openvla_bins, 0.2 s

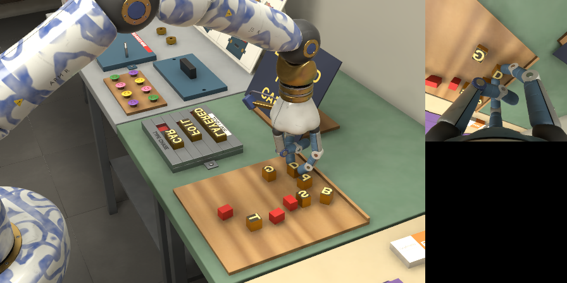R 152 43 1136, 4 84 55, 85 -32 42, 28, tips 0 29 103, 17 8 148, -16 8 148. Base. Camera 689, -4 -84 -54

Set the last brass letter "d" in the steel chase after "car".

127 123 125 128 128 128 22 128 128 128 128 128 128 128 128 128 128 128 128
